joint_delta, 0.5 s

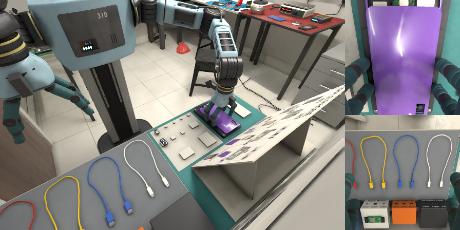R joints 122 46 -103 98 -67 98 141, 463 -198 1046, 0 0 -100, 0 100 0, 112, tips 19 -66 131, 19 66 131, -19 66 131, -19 -66 131. L joints 73 55 -84 91 -101 83 126, 505 293 794, 0 2 -100, 0 100 2, 77, tips 19 46 131, 19 -47 131, -19 -45 130, -19 46 131. Torso joints 622. Base. Camera 809 -123 1297, -59 37 -71, 56 83 -3

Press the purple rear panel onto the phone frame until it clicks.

R500499500499500500500500 L500500500499500500499478t500491500i500515500m500515499r500486500 B500500500
